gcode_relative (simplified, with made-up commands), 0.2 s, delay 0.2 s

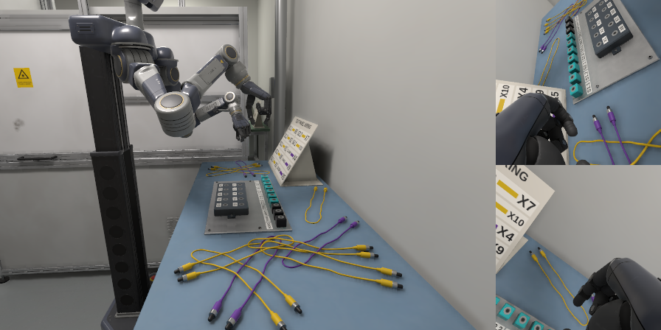R 488 -191 303, 0 0 -100, 100 0 0, 17, tips 15 24 125, 15 68 125, 6 43 74, -10 40 66, -21 39 60. L 429 209 155, 11 4 -99, -28 96 1, 17, tips 17 -24 107, 17 -69 108, 6 -44 74, -10 -40 66, -22 -39 60. Base. Camera 395 -1159 405, 5 96 -26, 100 -5 -1

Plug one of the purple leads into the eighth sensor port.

T1 G91 G1 X0.0 Y0.0 Z0.0 A0.0 B0.0 C0.0 S0.0
T1 M100 (thumb) 1.4 19.3 -5.5
T1 M100 (index) 2.6 -19.5 -5.9
T1 M100 (middle) 0.0 -0.1 -4.3
T1 M100 (ring) 0.0 0.2 -2.6
T1 M100 (little) 0.8 1.0 -1.7
T2 G91 G1 X2.1 Y-17.4 Z-9.7 A0.0 B-1.9 C-12.2 S14.0
T2 M100 (thumb) 1.1 -5.5 -0.2
T2 M100 (middle) 0.0 0.0 1.8
